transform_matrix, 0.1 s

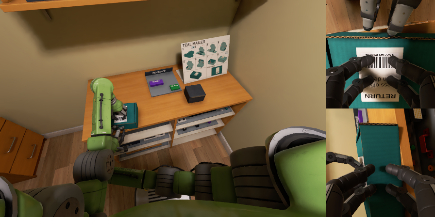R 434 198 816, 91 -24 -34, -33 9 -94, 15, tips 18 -15 147, 18 16 147, -18 16 147, -18 -15 146. L 510 195 848, 3 0 -100, 4 100 0, 22, tips 18 19 147, 18 -19 147, -18 -18 147, -18 18 147. Base. Camera 103 -9 1471, 56 -8 -82, -15 -99 0
right matrix: -0.257 -0.325 0.910 0.434 -0.966 0.085 -0.242 0.198 0.001 -0.942 -0.336 0.816; gripper: 0.015; thumb: 0.018 -0.015 0.147; index: 0.018 0.016 0.147; middle: -0.018 0.016 0.147; ring: -0.018 -0.015 0.146
left matrix: -0.999 0.035 0.031 0.510 0.035 0.999 -0.005 0.195 -0.031 -0.004 -1.000 0.848; gripper: 0.022; thumb: 0.018 0.019 0.147; index: 0.018 -0.019 0.147; middle: -0.018 -0.018 0.147; ring: -0.018 0.018 0.147
base: 0.000 0.000 0.000

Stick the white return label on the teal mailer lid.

right matrix: -0.258 -0.325 0.910 0.425 -0.966 0.086 -0.243 0.193 0.001 -0.942 -0.337 0.821; gripper: 0.028; thumb: 0.018 -0.023 0.147; index: 0.018 0.023 0.147; middle: -0.018 0.023 0.147; ring: -0.018 -0.027 0.147
left matrix: -0.998 0.035 0.048 0.509 0.035 0.999 0.000 0.198 -0.048 0.002 -0.999 0.869; gripper: 0.032; thumb: 0.018 0.025 0.147; index: 0.018 -0.024 0.147; middle: -0.018 -0.023 0.147; ring: -0.018 0.024 0.147
